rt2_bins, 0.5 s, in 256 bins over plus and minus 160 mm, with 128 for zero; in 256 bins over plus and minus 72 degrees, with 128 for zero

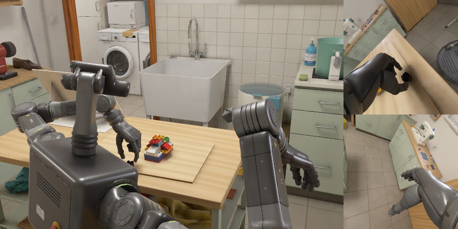R 329 -406 233, 0 0 -100, 98 -20 0, 96, tips 15 -12 123, 21 106 124, 4 106 125, -13 107 122, -28 104 102. L 349 247 52, 0 0 -100, -36 93 0, 25, tips 15 -19 124, 15 -74 125, 6 -43 75, -10 -40 66, -21 -39 60. Base. Camera -296 -776 687, 60 71 -36, 76 -65 -3

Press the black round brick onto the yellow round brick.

0 128 128 128 128 128 128 0 128 128 128 128 128 128 128 128 128 128 128 128 128 128 128 128 128 117 128 128 127 189 128 128 128 128 128 128 128 128 128 128 128 128 128 128 128 128 128 128
